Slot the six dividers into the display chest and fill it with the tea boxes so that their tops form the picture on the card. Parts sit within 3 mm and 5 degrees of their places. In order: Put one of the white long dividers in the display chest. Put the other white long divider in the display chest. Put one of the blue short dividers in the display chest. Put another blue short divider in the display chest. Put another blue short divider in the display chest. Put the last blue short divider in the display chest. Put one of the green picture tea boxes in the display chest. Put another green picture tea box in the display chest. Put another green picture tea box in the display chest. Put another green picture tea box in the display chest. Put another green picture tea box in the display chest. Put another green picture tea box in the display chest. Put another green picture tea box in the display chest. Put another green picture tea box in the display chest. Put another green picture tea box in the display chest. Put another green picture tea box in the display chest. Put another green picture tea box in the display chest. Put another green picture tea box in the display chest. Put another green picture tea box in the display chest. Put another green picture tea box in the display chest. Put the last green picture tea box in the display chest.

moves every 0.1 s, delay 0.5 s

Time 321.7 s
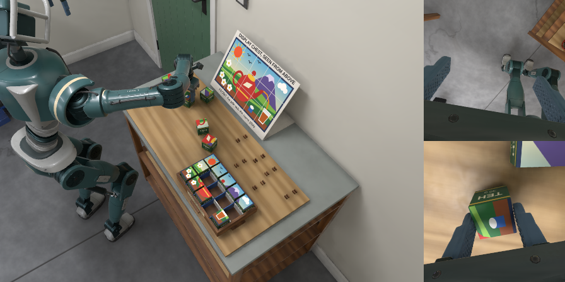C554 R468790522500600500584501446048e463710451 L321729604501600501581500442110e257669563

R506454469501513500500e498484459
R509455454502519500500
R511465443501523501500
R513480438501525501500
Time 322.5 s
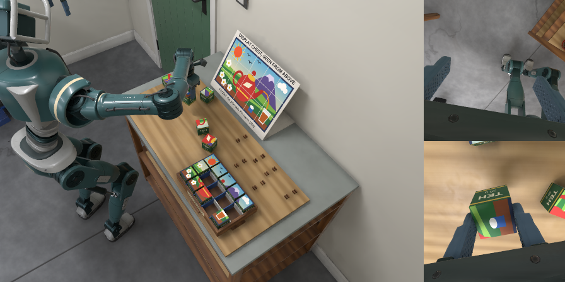C554 R471770507500600503571502429047e462704435 L321729604501600500581500442110e257669563

R513501438502525501500
R513501437502525502500
R513501436501526502500e466523470
R513501437501526502500e468521476
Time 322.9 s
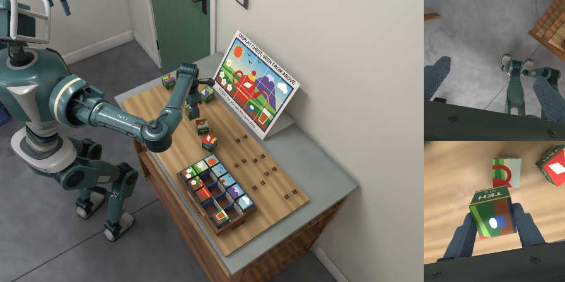C554 R477766480501600506540505408047e454712408 L321729604501600500581499442110e257669563

R513501439501525502500e471514480
R513501438501525502500e473506482
R513500437502525502500e475496483
R513500437502525502500
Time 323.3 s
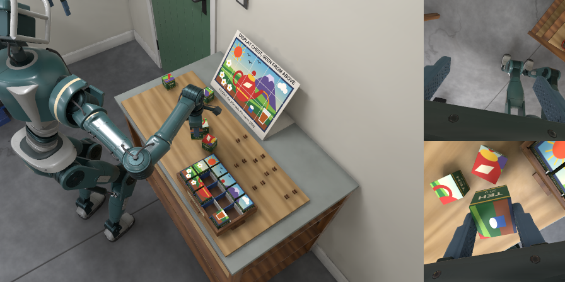C554 R483766453501600509503509400047e441724390 L321729604501600500581499442110e257669563

R513500437501525502500
R513502438501525503500
R513504440502524503500e496500498
R512505445502522502500e500501500
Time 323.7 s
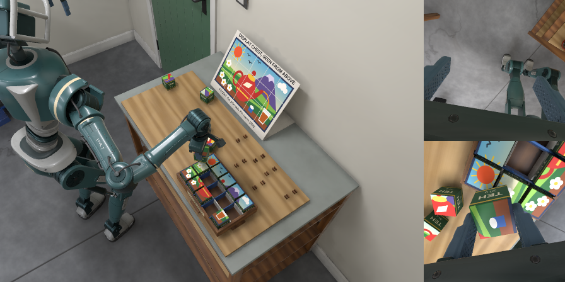C554 R488766427502599511465511407047e428730381 L321729604501600500581500442110e257669563

R510505454501519502500e503498501
R507504471500512501500e504497501
R504502485500506501500e503500502
R502501495e502499501
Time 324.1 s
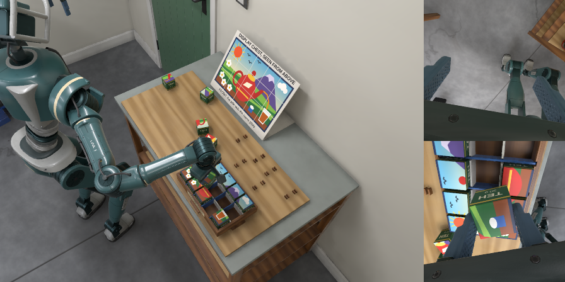C554 R494767400502599514433512426047e421728376 L321729604501600500581500442110e257669563

Re500498500
R500500500
hold
R500501500
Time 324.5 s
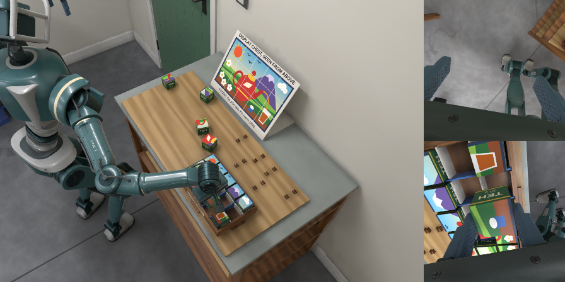C554 R497769383503599516418511444047e421728377 L321729604501600500581500442110e257669563

R500507500
R501513500500501499500
R501518501
R500520501
R500516501
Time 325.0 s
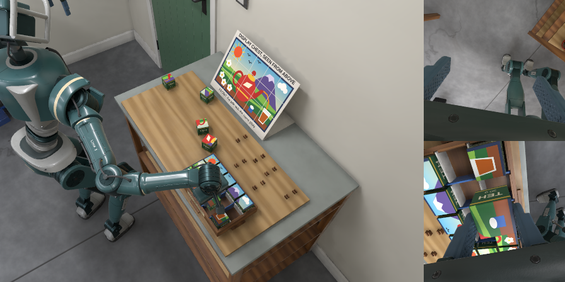C554 R497769382503599516417511445047e422728377 L321729604501600501581500442110e257669563

R500510500e500506501
R499504497
R499502495
R499503497498500501500
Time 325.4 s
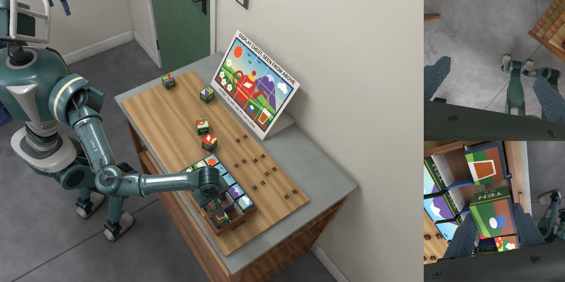C554 R498774382503599515417511446047e421729377 L321729604501600501581500442110e257669563

R500506500496500501500
R501510503493500501500
R501513505491500502500
R501514504492499502500
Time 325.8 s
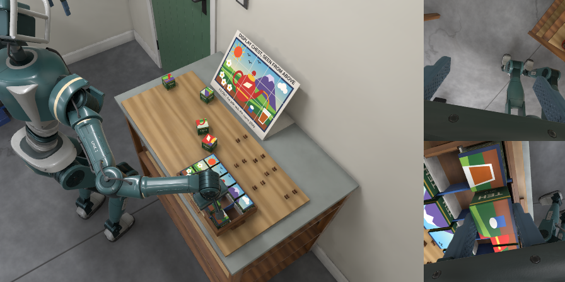C554 R498779382504599516417512446047e421731377 L321729604501600500581500442110e257669563

R501513503494500501500
R500510501496500500500
R500507501
hold
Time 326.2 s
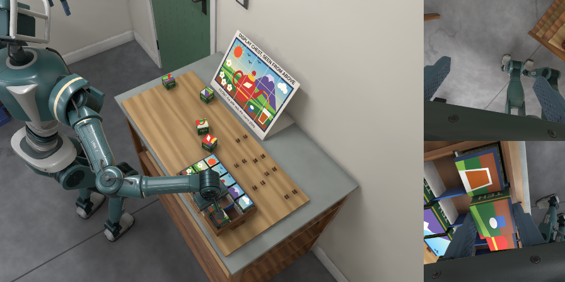C554 R497781382502599510417507445047e421730377 L321729604501600501581500442110e257669563

hold
hold
R500501500500500500517
hold
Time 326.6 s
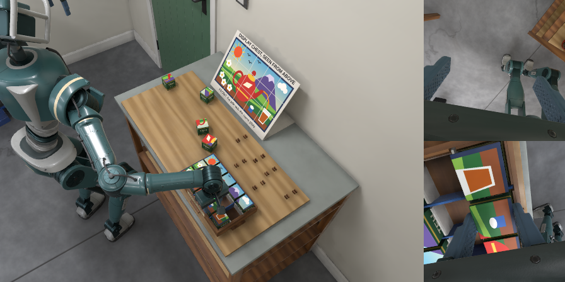C554 R498787383500600500417500445047e422730377 L321729604501600501581500442110e257669563

R500501500
hold
R500495500
R500487500e500500500
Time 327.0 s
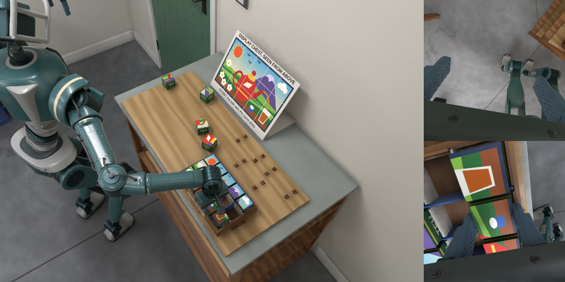C554 R498788383501600500417500444048e422730377 L321729604501600501581500442110e257669563

R500481500e500499500
R500479501e501498500
R500483510500499500500e502496500
R499491525500496500500e503498501
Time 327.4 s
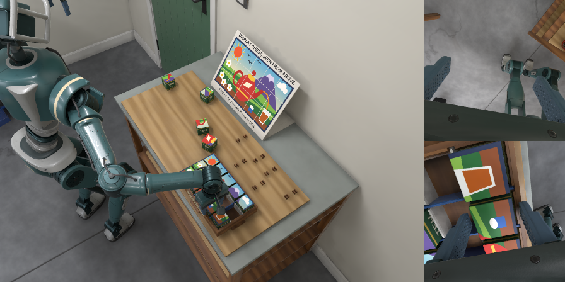C554 R498788383501600500417500444064e422730377 L321729604501600501581500442110e257669563

R498497540500494501500e506499503
R498500554500492501500e511499506
R498500562500491500500e514498508
R498500564501491500500e518497511
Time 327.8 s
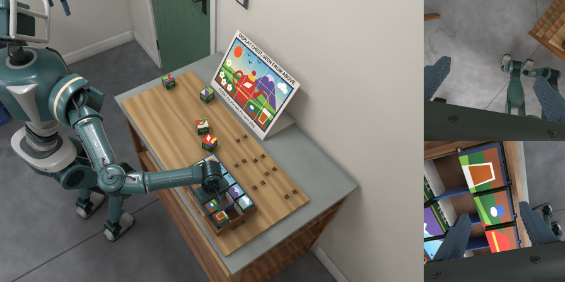C554 R498780384501600500417501444064e422729377 L321729604501600501581500442110e257669563

R498500564501490500500
R498500564500490500500
R497502563500491500500
R497504564501491500500
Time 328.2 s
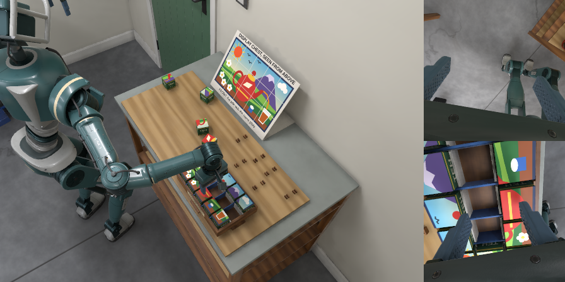C554 R497779403500600500423500436064e425728379 L321729604501600501581500442110e257669563

R498506560501491500500
R498507552501492500500
R499506539501494500500
R499504523500496500500
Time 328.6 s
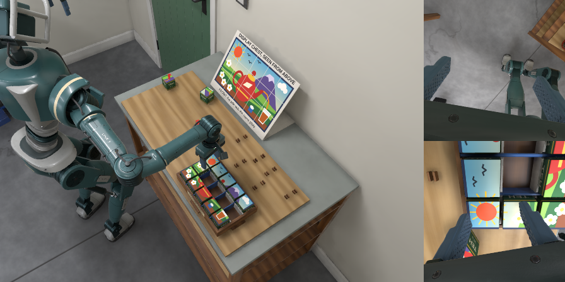C554 R496779431500600499433500426064e434725384 L321729604501600501581500442110e257669563

R500502510
hold
hold
hold
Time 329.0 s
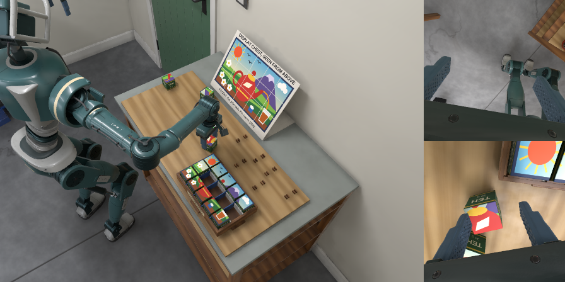C554 R495781455500600500443500418064e446719396 L321729604501600501581500442110e257669563

R500506500
R500512500
R501516500
R501515500
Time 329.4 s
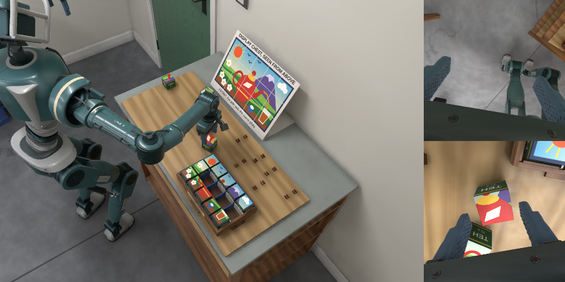C554 R495782459500600500445500417064e449717400 L321729604501600501581500442110e257669563

R500511500
R500506500501500500479
hold
hold
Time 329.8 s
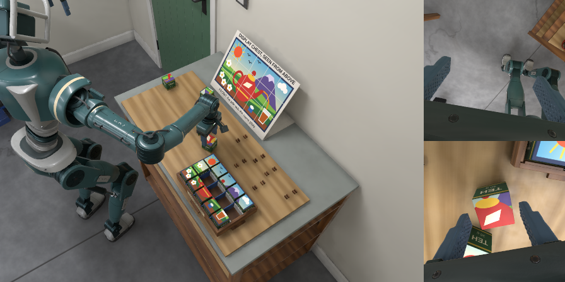C554 R495786459500600500445500417064e450717400 L321729604501600501581500442110e257669563

hold
hold
hold
R500499500
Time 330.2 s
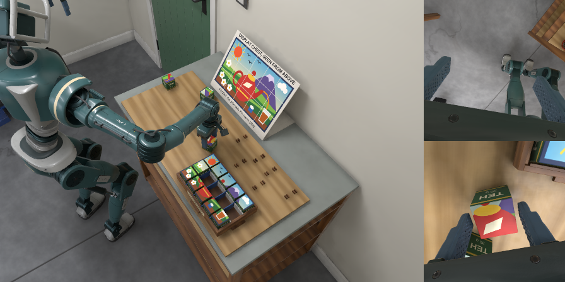C554 R495790459500600501444500417056e450717401 L321729604501600501581500442110e257669563

R500492500
R500483500
R500468500
R500456498500498500500
R501456487499492499500e492505491
R502464474499485498500e488511486
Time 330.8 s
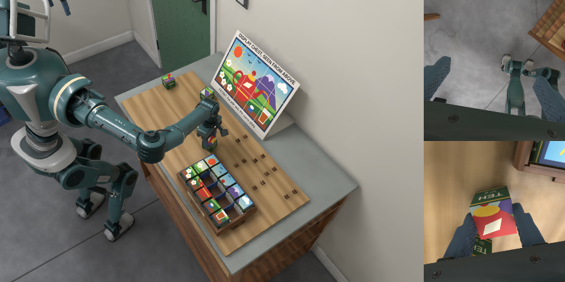C554 R495790459500600501444501417047e450717401 L321729604501600501581500442110e257669563

R504478458499475498500e481517479
R505491446498468497500e475519475
R505499440497465496500
R505501439496464495500
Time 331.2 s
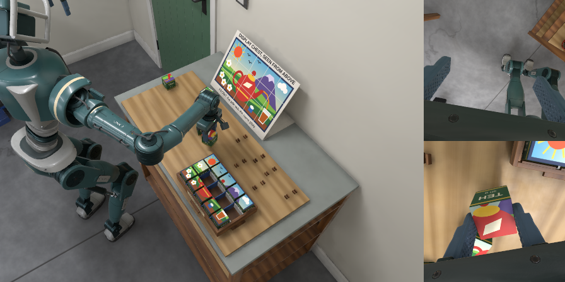C554 R495777459500600501445501416047e449717399 L321729604501600501581500442110e257669563

R506503439495463496500
R506504441495464496500e474510483
R505505447495469496500e477508486
R504505457496474497500e481504489
